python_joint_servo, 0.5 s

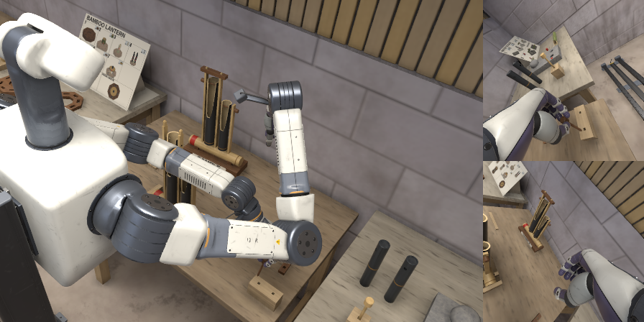R joints 59 32 -28 108 57 -102 16, 563 -168 445, 1 0 -100, 87 50 0, 23, tips 15 28 125, 21 66 126, 4 66 125, -12 66 122, -28 68 109. L joints 59 -14 -88 69 56 -50 6, 412 -301 167, -1 -1 -100, -21 98 -1, 6, tips 13 -37 122, 21 -58 126, 3 -59 124, -12 -70 122, -28 -72 109. Torso joints 766. Base. Camera -249 -607 1133, 64 41 -65, 61 -79 10
right.servo_j([1.027, 0.564, -0.489, 1.887, 0.999, -1.772, 0.272])
right.gripper.move(0.023)
right.move_thumb(0.015, 0.028, 0.125)
right.move_index(0.021, 0.066, 0.126)
right.move_middle(0.004, 0.066, 0.125)
right.move_ring(-0.012, 0.066, 0.122)
right.move_little(-0.028, 0.068, 0.109)
left.servo_j([1.036, -0.247, -1.534, 1.198, 0.972, -0.880, 0.111])
left.gripper.move(0.006)
left.move_thumb(0.013, -0.037, 0.122)
left.move_index(0.021, -0.058, 0.126)
left.move_middle(0.003, -0.059, 0.124)
left.move_ring(-0.012, -0.070, 0.122)
left.move_little(-0.028, -0.072, 0.109)
torso.move(0.766)
base.move(0.000, 0.000, 0.000)

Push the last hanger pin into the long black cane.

right.servo_j([1.026, 0.565, -0.488, 1.889, 0.999, -1.772, 0.272])
right.move_thumb(0.015, 0.028, 0.124)
right.move_index(0.021, 0.066, 0.125)
right.move_middle(0.005, 0.065, 0.125)
right.move_ring(-0.013, 0.066, 0.122)
right.move_little(-0.027, 0.068, 0.109)
left.servo_j([0.968, 0.030, -1.496, 1.489, 0.952, -0.717, 0.367])
left.gripper.move(0.000)
left.move_thumb(0.013, -0.037, 0.124)
left.move_index(0.020, -0.057, 0.125)
left.move_middle(0.004, -0.056, 0.125)
